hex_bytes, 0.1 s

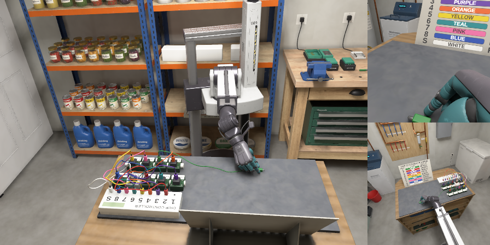R 256 898 1003, 57 82 -7, -12 0 -99, 7, tips 15 29 122, 15 67 123, 6 36 86, -8 31 78, -18 32 70. Base. Camera 925, -4 54 84, 100 7 0

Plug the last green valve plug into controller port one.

800800800800800800EB98008008008017E57FF800800800800800800800800800800800800
